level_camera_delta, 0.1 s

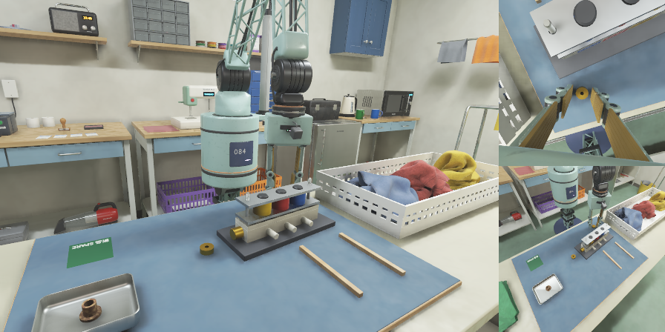R 107 313 749, 0 100 0, -100 0 -5, 46. Base. Camera 354, 1 29 96, 100 -3 0

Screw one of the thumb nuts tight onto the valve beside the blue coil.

R500499500500500500500 B500500500
